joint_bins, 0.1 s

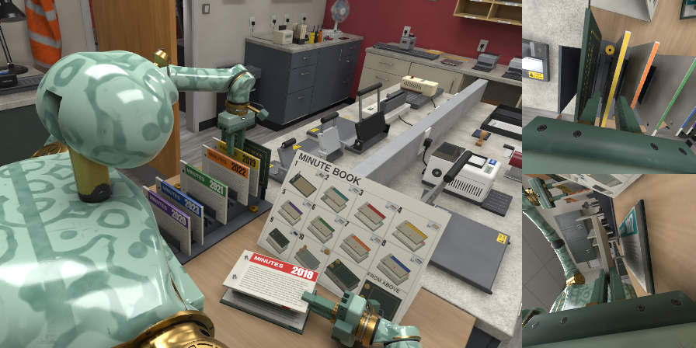R joints 72 31 -103 64 -29 91 -59, 440 -61 66, -38 92 -4, 2 -3 -100, 6. L joints 121 49 -120 71 -104 104 -94, 547 405 212, 0 0 -100, -98 -21 0, 32. Torso joints 369. Base. Camera -22 -406 715, 55 66 -51, 79 -60 8

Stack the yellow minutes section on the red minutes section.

128 128 128 128 128 128 128 1 127 128 128 128 128 127 129 73 128 128 128 128
